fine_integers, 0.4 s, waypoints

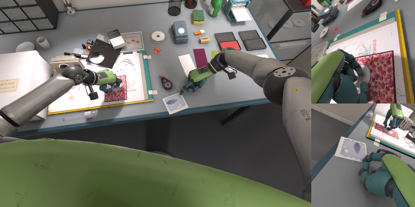R 508 -79 -14, -34 6 -94, -32 93 17, 0, tips 32 78 94, 29 110 121, 6 40 64, -10 38 59, -22 37 55. L 422 302 4, 1 1 -100, -76 64 0, 5, tips 17 -33 106, 18 -61 108, 7 -43 74, -10 -40 66, -22 -39 59. Camera 107 14 681, 39 9 -92, 23 -97 0
50807,-7923,-1355,4920,-27608,-1701,0,3233,7827,9418,2856,10965,12116,570,4020,6363,-999,3789,5901,-2231,3736,5499,42196,30213,397,-13175,28340,129,487,1740,-3253,10625,1789,-6137,10792,673,-4342,7396,-1021,-4035,6602,-2169,-3892,5936

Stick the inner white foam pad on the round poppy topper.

50831,-8020,-1833,4882,-27690,-1417,0,3227,7824,9412,2503,10190,12421,573,4022,6354,-1002,3801,5902,-2168,3765,5567,42244,30249,-214,-13177,28348,134,498,1750,-3201,10644,1766,-6127,10784,670,-4351,7416,-1026,-4046,6619,-2141,-3890,5939
